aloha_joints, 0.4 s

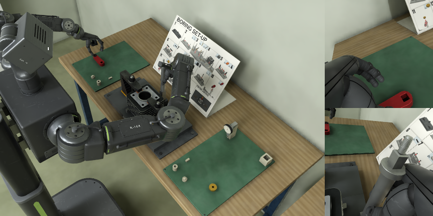R joints 78 20 -77 68 97 -65 2, 576 8 141, -38 14 -92, 65 75 -15, 12, tips 13 24 104, 21 49 105, 6 49 105, -8 36 46, -18 35 43. L joints 102 87 -126 93 118 -29 -7, 480 446 69, 1 -37 -93, -100 -2 0, 41, tips 13 -12 104, 20 -66 105, 5 -66 105, -8 -34 56, -18 -33 50. Torso joints 706. Base. Camera -61 -804 1162, 40 51 -76, 79 -61 0
[1.788, 1.524, -2.204, 1.619, 2.052, -0.498, -0.115, 0.51, 0.013, -0.012, 0.104, 0.020, -0.066, 0.105, 0.005, -0.066, 0.105, -0.008, -0.034, 0.056, -0.018, -0.033, 0.050, 1.361, 0.353, -1.344, 1.191, 1.697, -1.141, 0.035, 0.15, 0.013, 0.024, 0.104, 0.021, 0.049, 0.105, 0.006, 0.049, 0.105, -0.008, 0.036, 0.046, -0.018, 0.035, 0.043, 0.706, 0.000, 0.000, 0.000]

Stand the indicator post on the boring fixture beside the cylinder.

[1.787, 1.524, -2.204, 1.619, 2.052, -0.497, -0.116, 0.51, 0.013, -0.012, 0.104, 0.020, -0.067, 0.105, 0.005, -0.066, 0.105, -0.008, -0.033, 0.056, -0.018, -0.033, 0.049, 1.300, 0.471, -1.310, 1.368, 1.664, -1.017, 0.038, 0.01, 0.015, 0.047, 0.096, 0.018, 0.037, 0.100, 0.004, 0.035, 0.097, -0.008, 0.035, 0.047, -0.018, 0.035, 0.043, 0.706, 0.000, 0.000, 0.000]
